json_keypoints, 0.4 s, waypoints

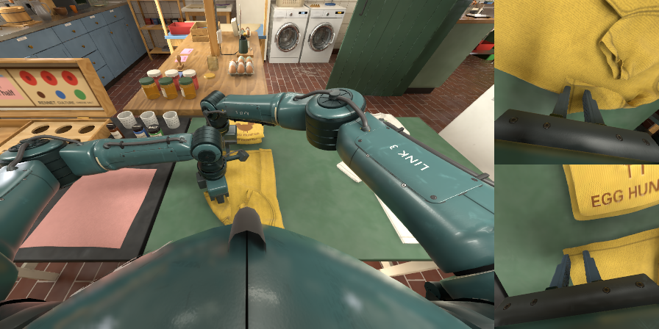R 540 90 15, 9 1 -100, 3 -100 -1, 24. L 359 84 16, -1 1 -100, -95 -30 0, 24. Base. Head 0 50. Camera 105 0 463, 64 0 -76, 0 -100 0
{"right": {"points": [528.3, 88.6, 134.4, 538.9, 111.9, 15.1, 540.1, 67.4, 14.8]}, "left": {"points": [359.3, 83.3, 136.3, 337.3, 77.4, 16.4, 379.8, 90.6, 16.2]}, "base": [0.0, 0.0, 0.000], "head": [-0.001, 0.872]}

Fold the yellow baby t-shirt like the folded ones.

{"right": {"points": [529.5, 87.7, 130.5, 539.1, 108.4, 11.0, 540.2, 68.9, 10.8]}, "left": {"points": [358.4, 83.1, 133.3, 338.7, 77.9, 13.4, 376.4, 89.6, 13.2]}, "base": [-0.2, -0.1, 0.000]}
